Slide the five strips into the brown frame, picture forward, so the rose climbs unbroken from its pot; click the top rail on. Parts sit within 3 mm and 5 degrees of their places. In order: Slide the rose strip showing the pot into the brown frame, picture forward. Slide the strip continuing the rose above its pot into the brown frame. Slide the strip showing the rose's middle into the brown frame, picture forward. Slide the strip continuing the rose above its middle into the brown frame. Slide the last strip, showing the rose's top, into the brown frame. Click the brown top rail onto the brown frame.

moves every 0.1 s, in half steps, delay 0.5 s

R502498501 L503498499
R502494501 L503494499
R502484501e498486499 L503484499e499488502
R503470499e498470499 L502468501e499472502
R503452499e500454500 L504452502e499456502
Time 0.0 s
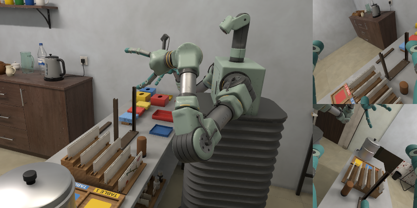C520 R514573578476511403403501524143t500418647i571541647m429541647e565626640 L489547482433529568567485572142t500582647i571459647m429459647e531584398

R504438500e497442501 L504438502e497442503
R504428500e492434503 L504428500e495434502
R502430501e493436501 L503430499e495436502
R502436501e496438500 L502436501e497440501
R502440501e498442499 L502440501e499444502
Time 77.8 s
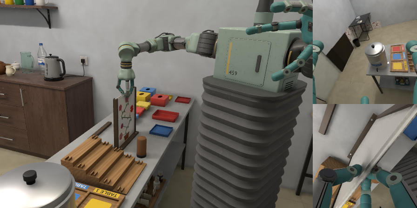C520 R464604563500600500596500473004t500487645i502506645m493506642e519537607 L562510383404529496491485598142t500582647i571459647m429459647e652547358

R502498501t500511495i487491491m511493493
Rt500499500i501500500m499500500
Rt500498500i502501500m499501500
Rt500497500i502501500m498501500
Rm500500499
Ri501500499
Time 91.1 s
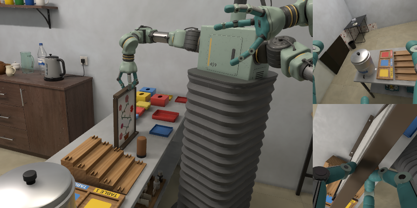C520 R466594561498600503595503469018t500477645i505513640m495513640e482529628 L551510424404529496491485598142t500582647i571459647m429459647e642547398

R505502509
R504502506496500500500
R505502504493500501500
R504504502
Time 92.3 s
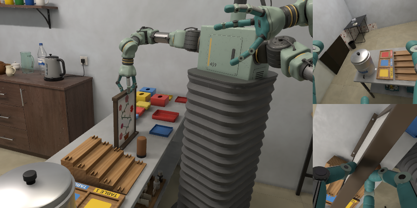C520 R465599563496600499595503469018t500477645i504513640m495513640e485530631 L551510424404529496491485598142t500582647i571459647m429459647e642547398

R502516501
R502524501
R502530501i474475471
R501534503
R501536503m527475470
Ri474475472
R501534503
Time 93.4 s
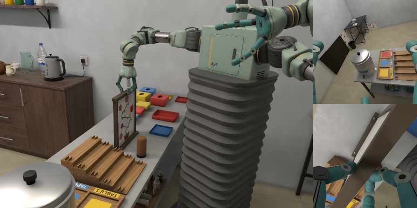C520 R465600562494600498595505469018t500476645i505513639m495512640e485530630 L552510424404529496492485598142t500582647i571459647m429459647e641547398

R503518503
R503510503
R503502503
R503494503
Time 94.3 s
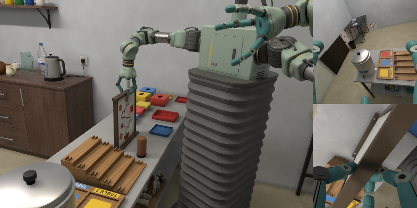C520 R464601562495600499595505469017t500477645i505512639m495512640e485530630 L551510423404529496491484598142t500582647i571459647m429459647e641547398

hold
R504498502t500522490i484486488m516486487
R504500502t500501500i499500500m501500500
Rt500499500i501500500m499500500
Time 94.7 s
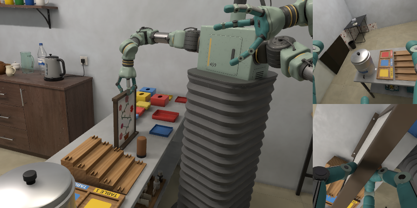C520 R464601562495600499595504469018t500477645i504513640m495513640e485530630 L551510424404529496491485598142t500582647i571459647m429459647e642547398

Rt500498499i502501500m498501500
Rt500498499i502501500m498501500
Rt500493500i511504502m489504502
R502496501t500481501i522509505m479509504
R502490501t500480501i528508505m473508504
R502478501t500489501i522505504m479506503
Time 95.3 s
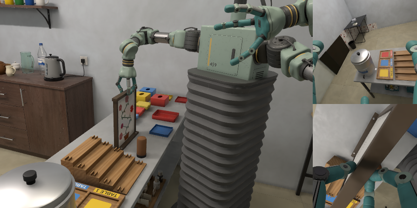C520 R465601562496600499595504469022t500474646i506514641m493514641e485530631 L551510424404529496491485598142t500582647i571459647m429459647e642547398

R502464501i514502501m487502501
R506444501m493501501
R513428501i503501500
R526414501501500498500
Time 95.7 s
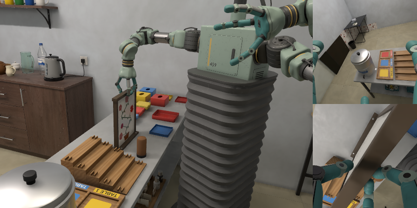C520 R465601562496600499595503469047t500462646i520519644m480519644e485530630 L551510424404529496491485598142t500582647i571459647m429459647e642547398

R540410503502500496500m499500500
R547410502503500495500
R549418503503500495500i501500500
R545430503
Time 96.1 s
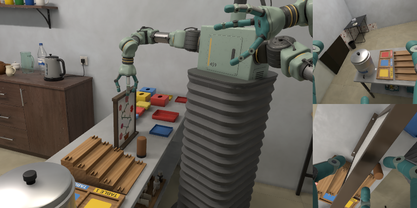C520 R465595562496600499595504469073t500455647i538522646m462523646e486530631 L551510424404529496491485598142t500582647i571459647m429459647e642547398

R537442502502500496500
R528458502
R519468502
R514480502
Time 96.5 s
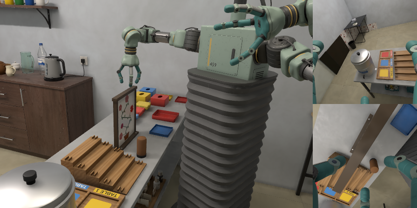C520 R470582563497600499595502469074t500455647i538523646m461523647e486528632 L551510424404529496491485598142t500582647i571459647m429459647e642547398

R510486502
hold
hold
hold
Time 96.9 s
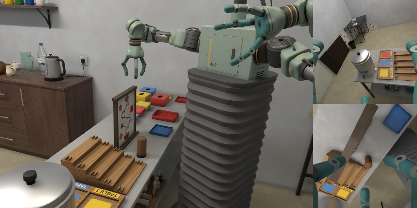C520 R476573563499600500595501469074t500455647i539523646m461523647e486527631 L551510424404529496491485598142t500582647i571459647m429459647e642547398

hold
hold
hold
hold
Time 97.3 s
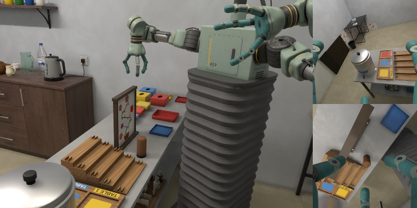C520 R477571563500600500595501469074t500455647i539523646m461523647e486527631 L551510424404529496491485598142t500582647i571459647m429459647e642547398

hold
hold
hold
hold
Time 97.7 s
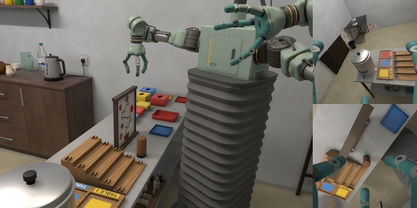C520 R477571563500600500595501469074t500455647i539523646m461523647e486527631 L551510424404529496491485598142t500582647i571459647m429459647e642547398

hold
hold
hold
hold
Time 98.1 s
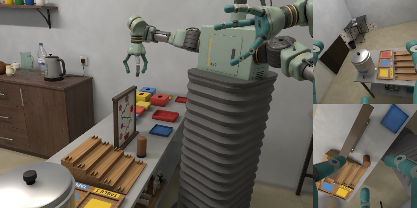C520 R477571563500600500595500469074t500455647i539523646m461523647e486527631 L551510424404529496491485598142t500582647i571459647m429459647e642547398

done
